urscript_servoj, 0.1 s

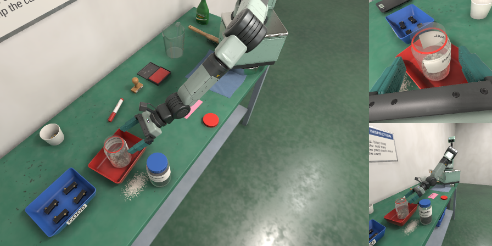R joints 22 76 -36 78 -131 21 5, 463 -608 128, 24 -88 -42, -97 -26 0, 94. Camera 937 -465 889, -56 8 -83, 15 99 -1
servoj([0.3778, 1.3249, -0.6279, 1.3649, -2.2894, 0.3706, 0.0836])
rq_move(0)

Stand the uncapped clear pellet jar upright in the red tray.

servoj([0.3159, 1.1933, -0.6327, 1.5284, -2.3340, 0.3911, 0.0996])
